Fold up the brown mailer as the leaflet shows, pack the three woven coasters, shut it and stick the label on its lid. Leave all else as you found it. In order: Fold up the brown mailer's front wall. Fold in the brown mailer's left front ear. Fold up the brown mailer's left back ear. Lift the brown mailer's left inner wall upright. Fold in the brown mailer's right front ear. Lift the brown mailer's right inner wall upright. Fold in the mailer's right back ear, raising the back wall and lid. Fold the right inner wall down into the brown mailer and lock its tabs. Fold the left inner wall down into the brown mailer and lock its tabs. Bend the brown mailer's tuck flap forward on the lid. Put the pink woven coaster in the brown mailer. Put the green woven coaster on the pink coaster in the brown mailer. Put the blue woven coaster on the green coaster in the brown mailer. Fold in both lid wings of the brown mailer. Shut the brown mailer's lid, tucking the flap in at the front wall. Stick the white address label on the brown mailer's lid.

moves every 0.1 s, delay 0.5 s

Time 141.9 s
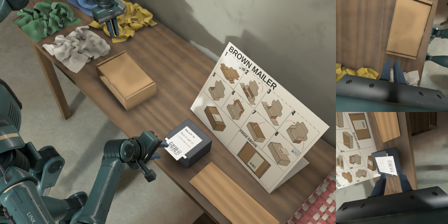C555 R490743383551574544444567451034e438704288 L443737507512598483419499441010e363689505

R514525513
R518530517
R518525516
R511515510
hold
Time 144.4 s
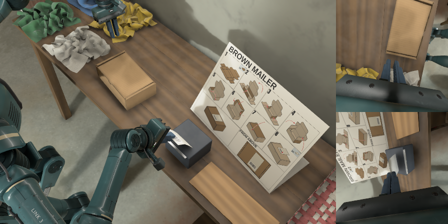C555 R497731389556568548449574456000e443702293 L443738507512598483419499441010e363689505

hold
hold
hold
R494502522502501498500
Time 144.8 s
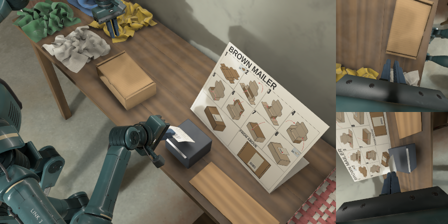C555 R497729389556567548449574456000e444702293 L443738507512598483419499441010e363689505

R487503544503501496500e526491528
R482504555503501496500e534487539
R481502553504501496500e532489543
R479503551504501496500e530493548
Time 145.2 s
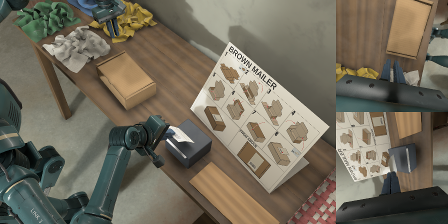C555 R497729389556567548449574456000e444702293 L443738507512598483419499441010e363689505

R477503549503501496500e527493551
R473503548504501496500e523493555
R469503545504501496500
R466503542504501496500
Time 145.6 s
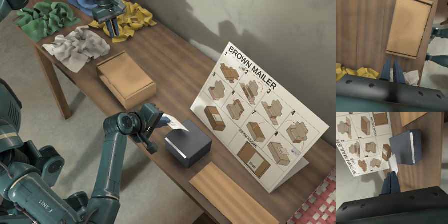C555 R493730404559563550452577459000e453699303 L443738507512598483419499441010e363688505

R463502540503501496500
R463503540503501496500
R464503541504501496500e499502566
R466503543504501495500e495502564
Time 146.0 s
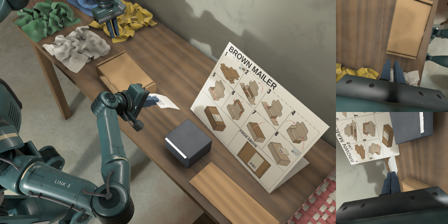C555 R483731425564557552456582464000e464695324 L443738507512598483419499441010e363689505

R468502544504501495500e489504563
R470503546503501496500e484504560
R473503543503501496500e480494554
R483501527e484491535
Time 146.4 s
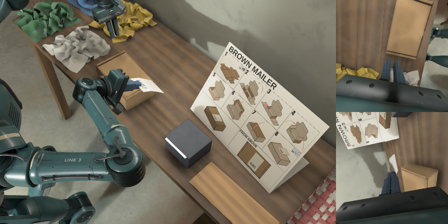C555 R469732442568551553460586468000e469696350 L443738507512598483419499441010e363689505

R493500509e493493513
R500500500
hold
R500502500 L502501497
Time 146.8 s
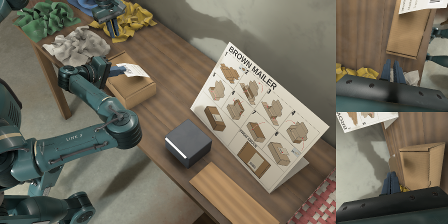C555 R455733461572543554465590474000e465698377 L443738507512598483419499441010e363689505

R500513499e498497503 L514502482502500501500
R500525497e497498505 L528504465504500503500
R498530495e495498508 L535505457505500504500
R495532494e495503510 L535506456506499503500
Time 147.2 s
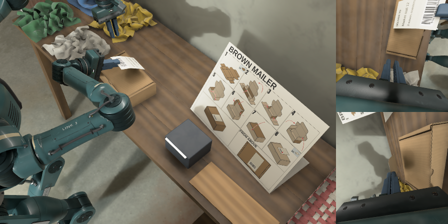C555 R451734468573541554467591476000e460695386 L443738507512598483419499441010e363688505

R492531494e496511509 L534505456506499503500
R492528494e496510509 L531509459505499503500
R495519496500499500500e496503507 L519527473503500502500
Re498498503 L505542489
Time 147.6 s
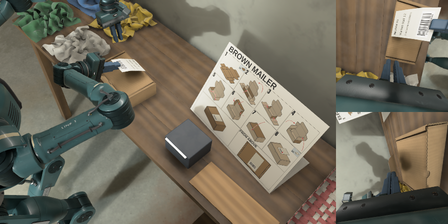C555 R451739468573541554467591476000e460694387 L449739500510598485419499441010e369688501

R499501500 L498544499
R500499500500500500522 L499534501
R500498499 L500518500
R500496500
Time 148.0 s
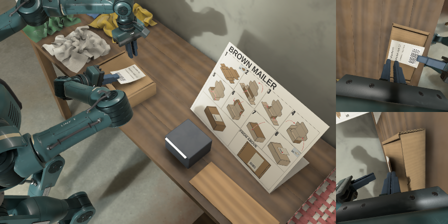C555 R448752465573541554467591476000e458697391 L463741481505600493420500440010e386689483

R501496501
R499495499499500501500 L500504500
R487489490497500505500 L500493500
R476482480494501509500 L498482498
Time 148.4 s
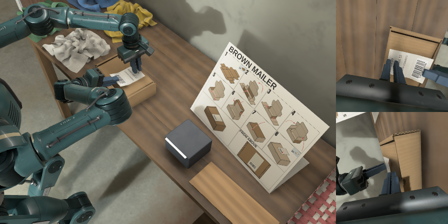C555 R448754465573540555468591476005e457697392 L464758478504600494420500440010e387697482

R479477475491501513500 L486481490
R490475473489500516518 L474493481e479485526
R506477469490500517500 L479511485e485495519
R518481465493499515500 L491524493e496507507
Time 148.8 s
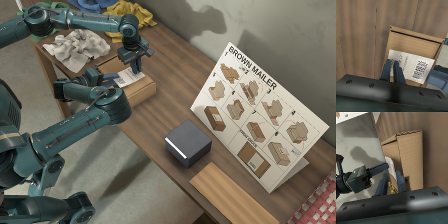C555 R447752465573541555467591475022e458696391 L465757478505600495420501440010e387697482

R525484463495499514500 L499520499
R526485462496500513500 L500507500
R526486462496500512500 L500493500
R526486465496500511500 L498481499
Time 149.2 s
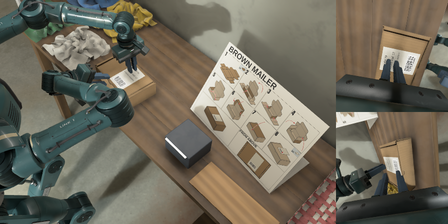C555 R440743455564559549452581465027e460689384 L459752474505600495420501440010e382693488

R517490477497500507500 L487481490
R506496491499500503500 L474493481
L479512485e488498512
L491525494e497508505
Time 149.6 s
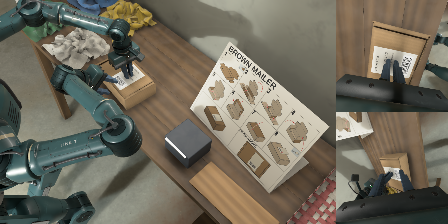C555 R448735439549575544437566458040e467686357 L457758473505600495420501440010e381694490

R501500500 L499521499e502508500
L500507500
L500489500
L499471502499500501540
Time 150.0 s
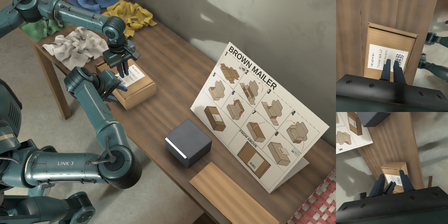C555 R455731429541581542431557456040e467686340 L451753469505600495420501440010e378690493

L487463514499500499500
L473470527498500498500
L465477535497500498500e458488530
L464478536497500498500e456489527
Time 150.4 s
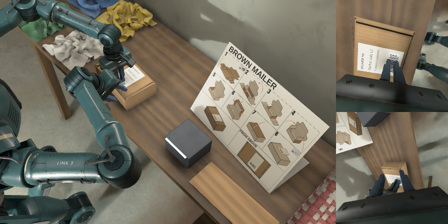C555 R455731429541581542431557456040e467686340 L449758467505600495420501440010e377692495

L464478535497500498500e455492524
L464478535497500499500
L464478535497500499500
L466479534497500498500
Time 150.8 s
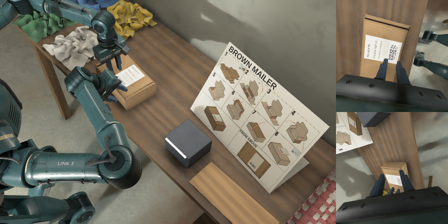C555 R455731429541581542431557456040e467686340 L444746472506600493420501440028e369687500

L477486522
L491495508
hold
L501501500
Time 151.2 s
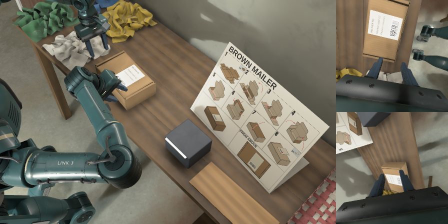C555 R455731430541581542431557456040e467686340 L428737488509599489420500440050e350683511

hold
hold
hold
hold
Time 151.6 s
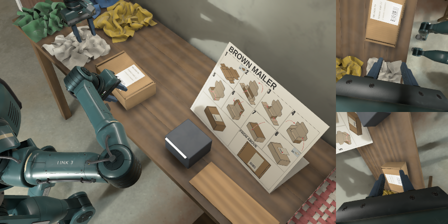C555 R455731430541581542431557456040e467686341 L418731497511598486420500440050e338684515

hold
hold
hold
hold
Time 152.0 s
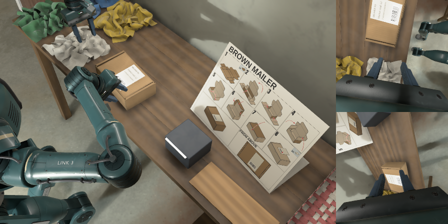C555 R455731430541581542431557456040e467686341 L419731497511598486420500440050e339684514

hold
hold
hold
hold
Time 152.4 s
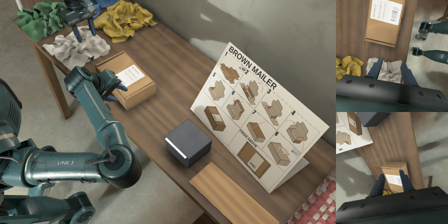C555 R455731430541581542431557456040e467686341 L419731497511598486420500440050e339684514

hold
hold
hold
hold
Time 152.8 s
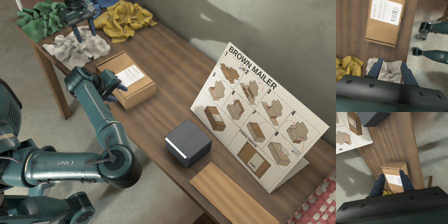C555 R455731430541581542431557456040e467686341 L419731497511598486420500440050e339684514

done
